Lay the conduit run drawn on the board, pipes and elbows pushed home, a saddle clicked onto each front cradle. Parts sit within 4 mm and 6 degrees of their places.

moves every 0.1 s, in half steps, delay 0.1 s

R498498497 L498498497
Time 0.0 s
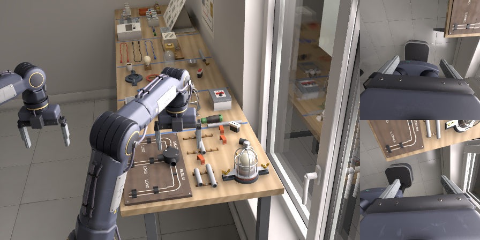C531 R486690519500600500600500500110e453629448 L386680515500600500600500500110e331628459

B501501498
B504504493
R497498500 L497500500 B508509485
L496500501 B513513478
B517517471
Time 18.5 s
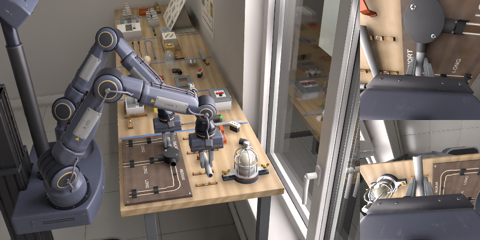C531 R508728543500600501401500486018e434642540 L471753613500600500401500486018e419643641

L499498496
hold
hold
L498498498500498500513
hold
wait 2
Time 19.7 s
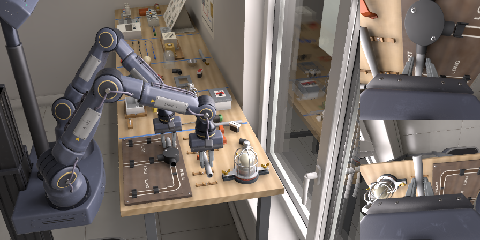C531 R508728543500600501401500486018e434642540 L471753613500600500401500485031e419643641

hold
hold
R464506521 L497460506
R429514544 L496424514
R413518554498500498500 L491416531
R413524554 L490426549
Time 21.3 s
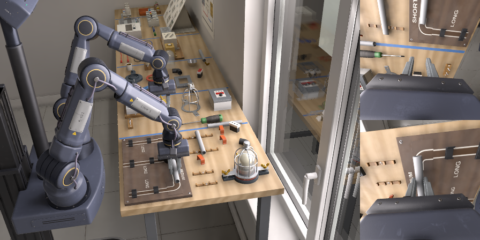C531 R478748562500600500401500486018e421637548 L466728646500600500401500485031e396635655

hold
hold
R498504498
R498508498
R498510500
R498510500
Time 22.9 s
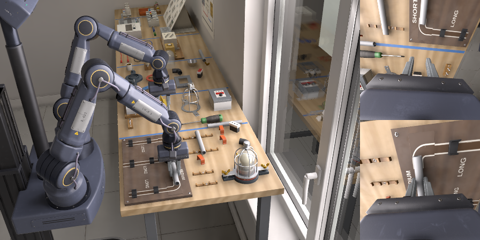C531 R478753566500600500401500486018e423639552 L466728646500600500401500485031e396635655

R496500512
R497498510
R497498510
hold
hold
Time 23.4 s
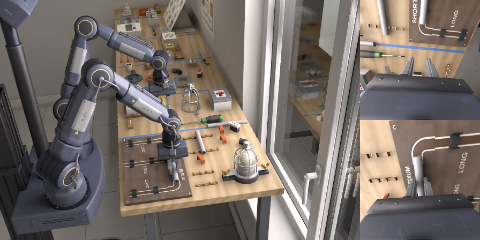C531 R478753568500600500401500486018e423640553 L466728646500600500401500485031e396635655

hold
R498498502502500500512
R498498500
hold
hold
hold
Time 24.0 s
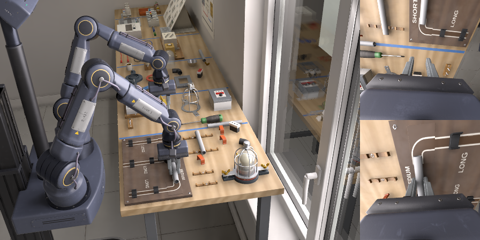C531 R477753568500600501401500486030e423639553 L466728646500600500401500485031e396635655

hold
hold
hold
R499464494 L498482498500486500500
R500430490500498500500 L498462498500472500500
R501418480500494500500 L498454498500466498500
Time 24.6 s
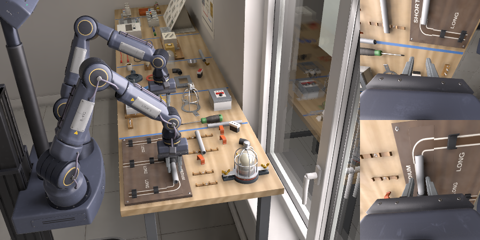C531 R478743567500600501401500485030e420636550 L466723645500600500404500472031e395634654

R503422466498490500500 L498456500500466498500
R505428452500480500500 L498456500500466500500
R507436442500472500500 L498458500500466500500
R510438433500470500500 L498458498500466500500
R509440429500470500500 L498460498500470500500
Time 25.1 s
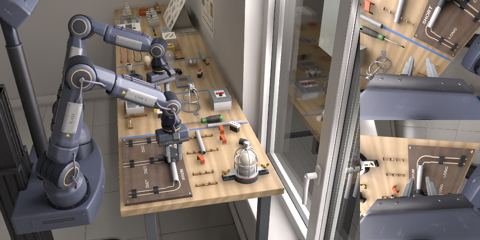C531 R480727554500600501406501466030e413630535 L466712646500600500416500445031e391632653

R510440423498470500500 L498474500500482500500
R509440425498470500500 L498490500500494500500
R509438425500468500500
R509444429500470500500
R503464456498482500500
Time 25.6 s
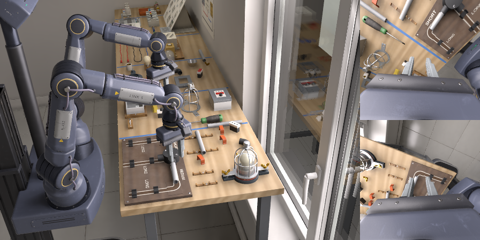C531 R482710533500600501420501440030e408628521 L466709646500600500421500438031e390632653

R500488486
hold
R498500500
hold
B500503500
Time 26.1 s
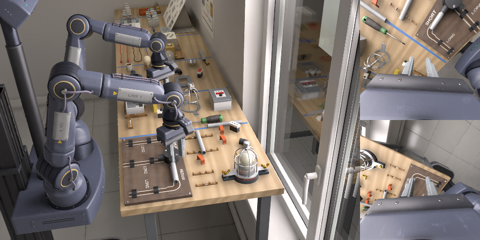C531 R483709532500600500421500438030e408628520 L466709646500600500421500438031e390632653

B500508500
B501515500
B501521500
B501526500
B501531500
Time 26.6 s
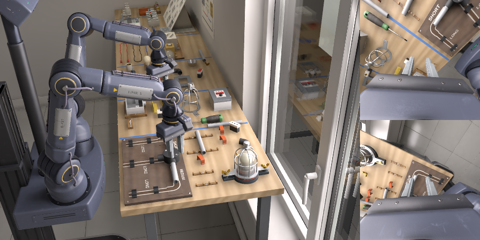C531 R482709540500600500421500438030e407628529 L466709654500600500421500438031e389632662

B501536501
B501542501
R497498504 B502546500
B502551500
B502556500
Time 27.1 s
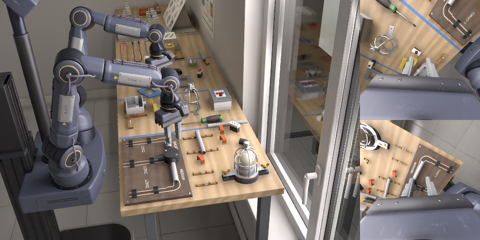C531 R479709564500600500421500438030e404628553 L463709678500600500421500438031e386632685

B502559501
B502562501
B502566500
B502568500
B503571501
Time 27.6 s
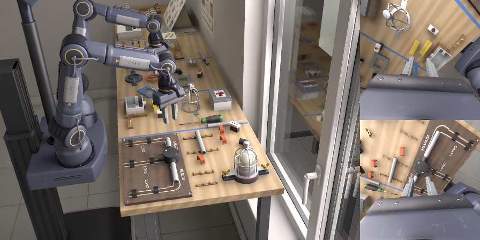C531 R475709599500600500421500438030e401628587 L459709712500600500421500438031e382632719

B503573501
B502572500
B502573500
B503573501
B503574501
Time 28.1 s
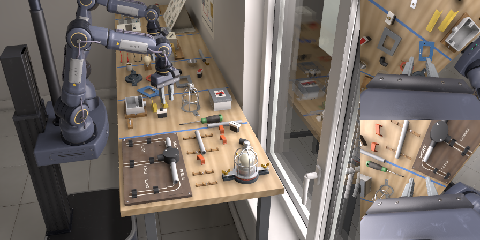C531 R471709638500600500422500438030e396628627 L454709752500600500422500438031e378632759

B502572500
B502571500
B503569501
B503565501
B502564500
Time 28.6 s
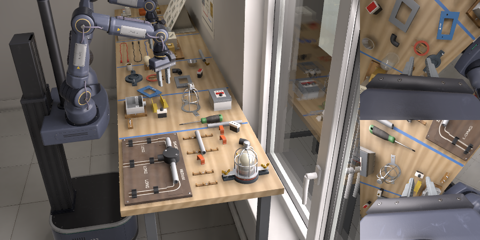C531 R467709677500600500422500438030e392628664 L450709791500600500422500438031e373632797

B502562500
B502556501
B502551501
B501548500
B501544500
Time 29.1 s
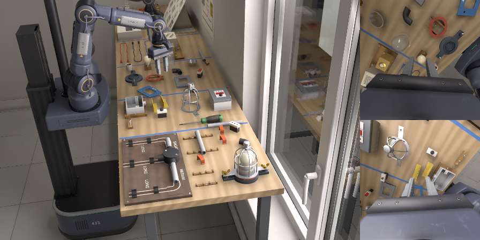C531 R463709707500600500422500438030e389628695 L446709821500600500422500438031e370632828

B501538500
B502533500
B501527500
B501522500
B501516500
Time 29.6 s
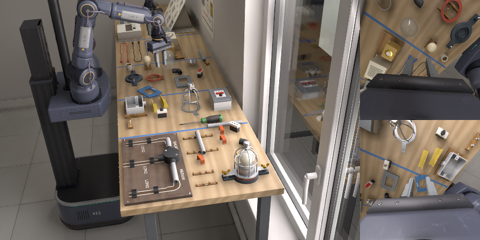C531 R461709724500600500422500438030e387628712 L444709838500600500422500438031e368632844

B500510500
B500504500
hold
hold
hold
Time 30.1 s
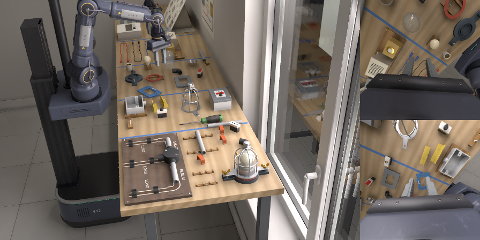C531 R461709727500600500422500438030e386628714 L444709841500600500422500438031e367632847

hold
R510510540502508500500 L540512515501510494500
R519522580504516501503 L585526528504520488500
R527528598506518501500 L602534535506524489500
R525528597506520501504 L602530533506526487500
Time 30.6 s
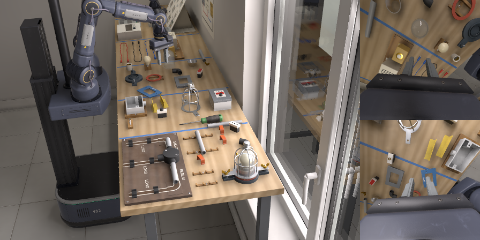C531 R465713741500600502416501445033e392630723 L459714845506600502415506448031e379636847

R523526595506520501500 L598528532506524485500
R523526597506518501500 L600528534506524485500
R525526593506518501500 L600530532506524487500
R525526593506520501503 L600530530508524487500
R524526593506520501500 L598530532510524487500
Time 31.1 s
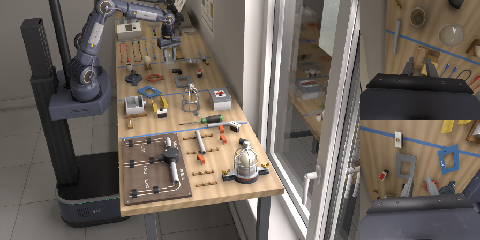C531 R473721766499600507408502462037e402637739 L486722854518598505407519469031e398649849

R523526595506518503500 L596532532510524487500
R524526593506518503500 L587538526508522487500
R524528589506518503500 L576546520508520489500
R521532580506518501500 L558558517505512493500
R517538568506518501503 L545562511
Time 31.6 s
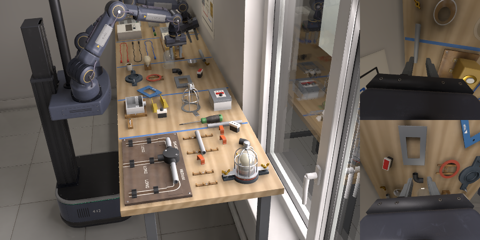C531 R479729791498599512402500478037e411649754 L508735861527596507405528488031e414667849

R512550551504512501500 L528548504
R509558534 L512528500
R503546517 L502512498
R499528504 L498506498
R498514498
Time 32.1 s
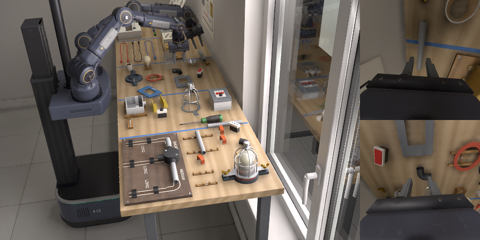C531 R482741800498599513401500484040e416657760 L512743862528596507405529488031e418674848

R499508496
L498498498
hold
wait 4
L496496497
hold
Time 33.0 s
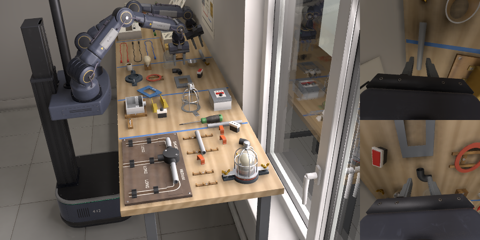C531 R482742800498599513401500483040e416658760 L512743862528596507405529488031e418674848

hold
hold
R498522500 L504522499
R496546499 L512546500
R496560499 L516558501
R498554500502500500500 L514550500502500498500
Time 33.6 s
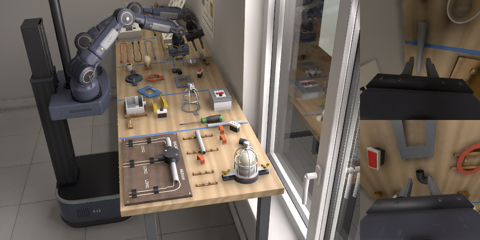C531 R482749800498599513401500483040e417661761 L514749862528596507405529488031e421680848

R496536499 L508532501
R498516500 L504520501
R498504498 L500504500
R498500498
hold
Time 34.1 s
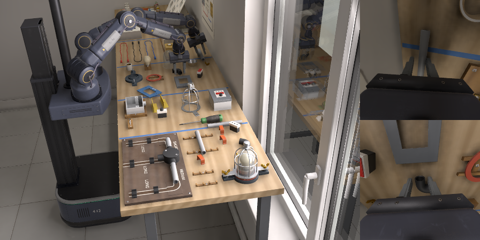C531 R481756800498599514401500483040e419663762 L516756863529595508405530488031e423684847

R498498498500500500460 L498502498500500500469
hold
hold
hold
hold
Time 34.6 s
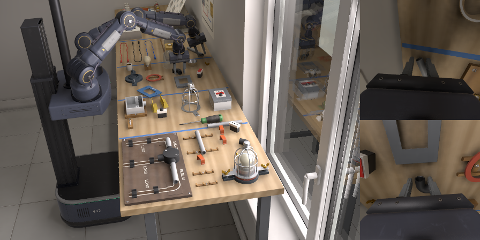C531 R481756800498599514401500483029e419663762 L516756862529595508405529488019e423685847

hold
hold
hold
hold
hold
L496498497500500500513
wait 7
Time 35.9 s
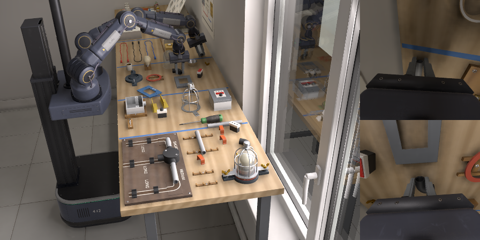C531 R481756800498599514401500483025e419663762 L516756862529595508405529488018e423684847

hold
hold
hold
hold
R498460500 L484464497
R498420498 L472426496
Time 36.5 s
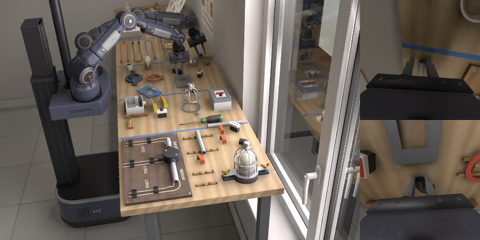C531 R481756800497599514401500483025e418661761 L516755862528596508405529488031e422682848

R497404493 L470406495
R498412488e484474489 L472412496
R502428472 L473422504
R503438458 L475432518502500500500
R505452434 L478454551504498501500
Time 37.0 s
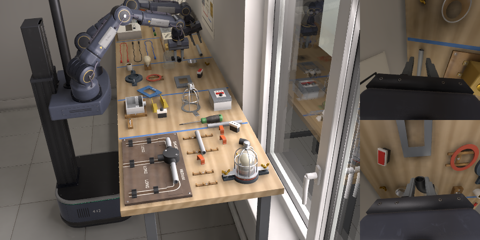C531 R482733796498599514401500483025e413652756 L509733863529595508405530488031e414666849

R505466416 L480482584506498501500
R507478404 L487510593506498501500
R507484396 L495530578504498501500
R507488392 L506546548
R508488390500502502500 L513554520
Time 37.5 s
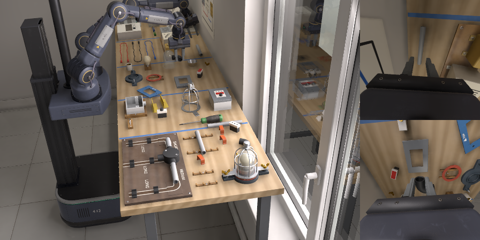C531 R484726772498599514401500483025e412644742 L506733884528595512405529487031e415674856

R508488390 L512544502
R507488394 L506526499
R506490400 L502514500
R505496408 L500506500
R504516426
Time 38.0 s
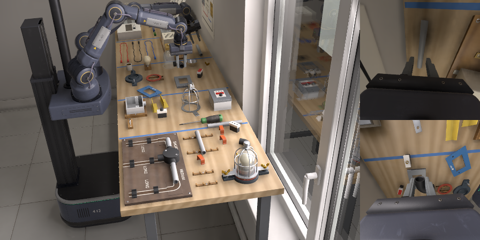C531 R486723744497599515401499484025e413642729 L509743885528595512405529488031e417679856

R503530442
R501524468
hold
hold
hold
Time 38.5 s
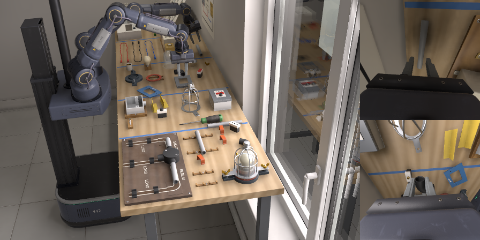C531 R487728734497599514401499484025e414643726 L509743885528595513405530488031e417679856

L502522498
L509546497500502502500
L510556500498502502500
L510550500498502500500
L506534499
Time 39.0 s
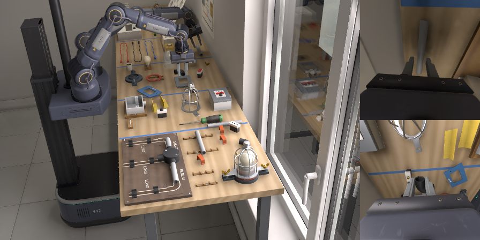C531 R487728734497599514401499484025e414643726 L511752885527596511405529488031e421688855

L503516496
L500504498
hold
hold
L498502498500500500468
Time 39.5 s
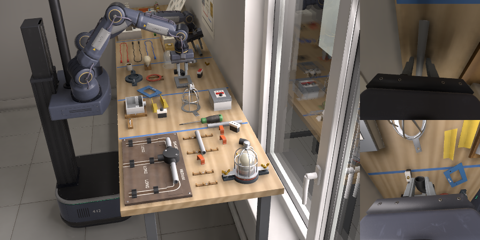C531 R487728734497599514401499484025e414643726 L512756885527596511405528489031e422691855

hold
hold
hold
hold
hold
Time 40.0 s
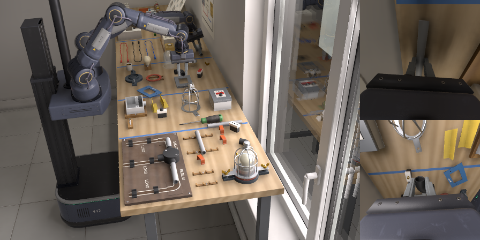C531 R487728734497599514401499484025e414643726 L512756885527596511405528489018e422691855

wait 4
L496500499
hold
hold
R470462495 L496462499
R441426490500498500500 L496424499
R427408486 L490404496
R433418487 L483414493
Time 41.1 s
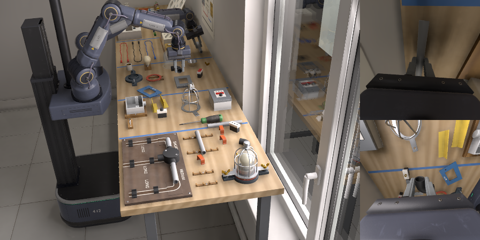C531 R479718733497599514401500483025e403635722 L512746885527596511405529489018e421687854

R461450494498500502500 L477424494498496500500
R486484498 L469432493494486501500
L457444491489468504500
R498500498 L445452491485452508500
L429458489483444507500
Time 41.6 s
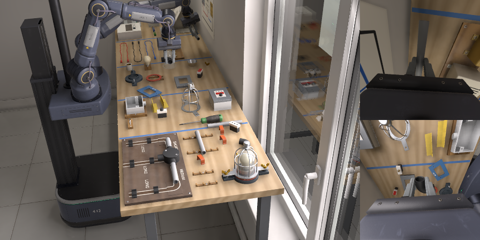C531 R472709731497599513401499483025e398632720 L504728883524597510408526471018e414671855

L417466485485444508500
R498498500 L413470484486442510500
L417474485486442510500
L419476485486442510500
L419474485488442510500
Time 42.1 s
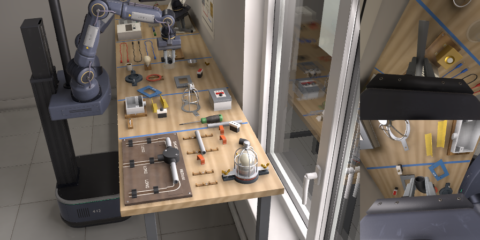C531 R472709731497599513401499483025e398632720 L483720880512599506436512425018e399653855

L419474485492442511500
L417474485492440511500
L417474485494442513500
L415474484494442513500
L417474485496442512500
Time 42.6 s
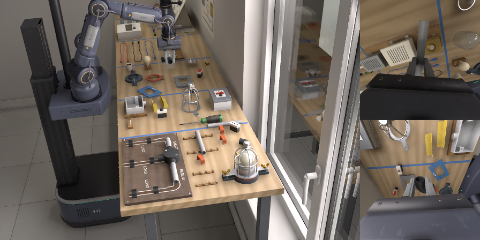C531 R472709731497599513401499483025e398632720 L461713876500600502484502401018e385641852

L423476486498446512500
L453484490499468508500
L484494497499488504500
hold
hold
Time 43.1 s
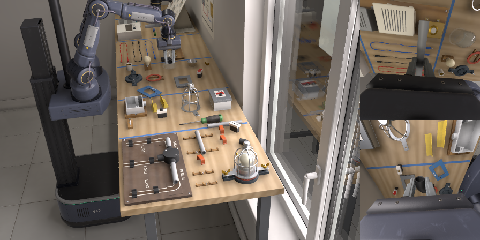C531 R472709731497599513401499483025e398632720 L448709874492600499516500401018e379638851

hold
hold
L498498498 B500499500
B500494500
B500488500
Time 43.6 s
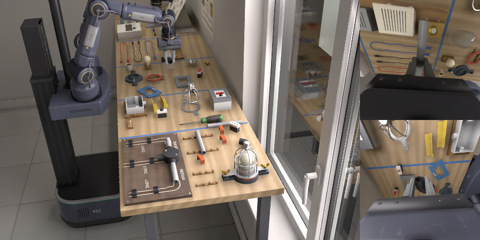C531 R472709731497599513401499483025e398632719 L449709874492600499516500401018e379638850

B500481500
B500475500
B500468500
B501462499
B501457499
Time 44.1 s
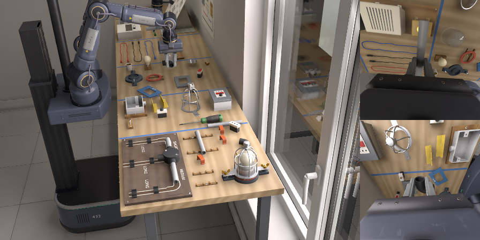C531 R474709716497599513401499483025e400632704 L451709858493600499516500401018e381638835

B500453500
B500448500
B501443500
B501439499
B500435499
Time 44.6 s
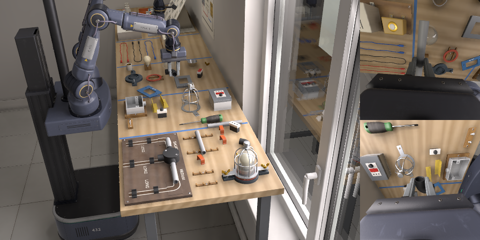C531 R479709687497599513401499484025e405632675 L456709830493600499516500401018e386638807

B500433499
B501430500
B501429500
B501428499
B501428499
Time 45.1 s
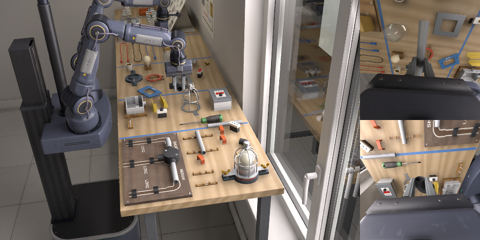C531 R486709645497599513401499484025e411632637 L463709787492600499515500401018e393638769

B501428500
B500428500
B500430499
B500431499
B501433499
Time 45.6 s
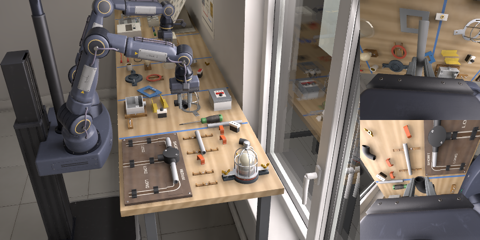C531 R492709606497599513401499484025e417632599 L469709749492600499515500401018e399638730

B501436500
B501439500
B500445499
B500448499
B501452500
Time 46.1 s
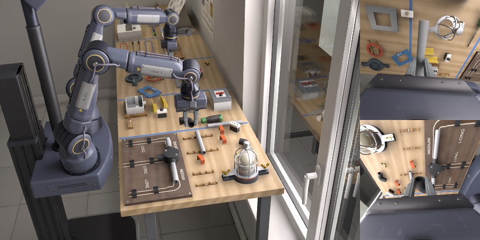C531 R496709578497599513401499484025e421632567 L474709720492600499515500401018e404638698

B501457500
B500463500
B500469500
B500475500
B500481499
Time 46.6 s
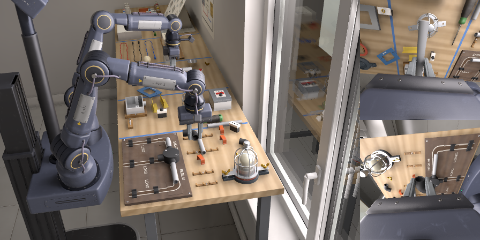C531 R499709559497599513401499484025e424632548 L477709701492600499515500401018e407638679

B500487499
hold
hold
hold
hold
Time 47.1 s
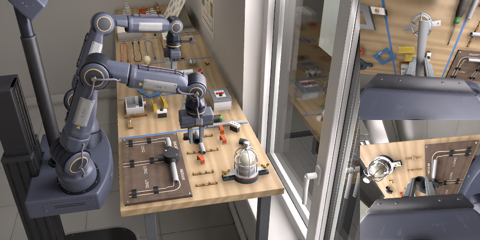C531 R499709556497599513401499484025e425632545 L477709698492600499515500401018e407638676

hold
R482514538
R464528578
R455534594
R458532591
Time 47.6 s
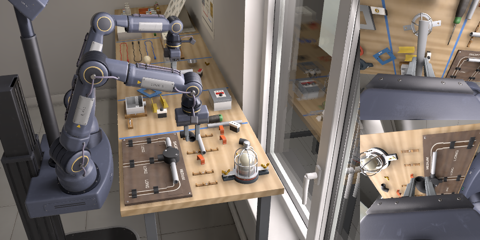C531 R494714569497599513401499484025e422631548 L477709698492600499515500401018e407638676

R458534593
R460534589
R458534593
R458534593
R458532589
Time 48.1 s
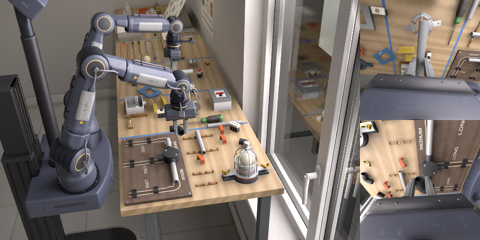C531 R483724594497599513401499484025e420631559 L477709698492600499515500401018e407638676

R458532591
R460532589
R460534589
R464538579
R468542568502500498500
